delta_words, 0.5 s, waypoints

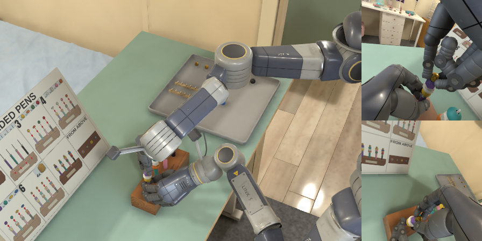R -88 955 807, 0 100 -1, -27 1 96, 7, tips 13 35 126, 24 57 126, 6 58 125, -9 41 61, -21 40 55. L -89 1025 809, -68 57 46, 56 0 83, 4, tips 15 -37 124, 21 -54 124, 4 -58 125, -13 -50 121, -27 -53 109. Base. Camera 1111, 0 70 72, 100 0 0

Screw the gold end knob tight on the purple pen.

R away 1 tipaway 0 open 11t502495499i500506499m500505500r500499503l500500502 L right 1 tipaway 0 close 4t501485495i499506498m501508496r501500499l500500500 B500500500
